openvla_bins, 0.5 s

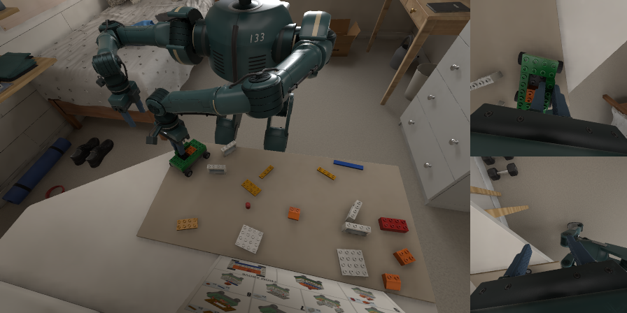R -372 -151 812, 7 61 79, 18 -79 59, 70. L -200 -24 770, 6 63 78, -79 -44 42, 15. Base. Camera 653, -7 -61 -79

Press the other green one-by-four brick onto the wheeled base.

128 128 128 128 128 128 162 129 132 132 130 129 127 0 128 128 128
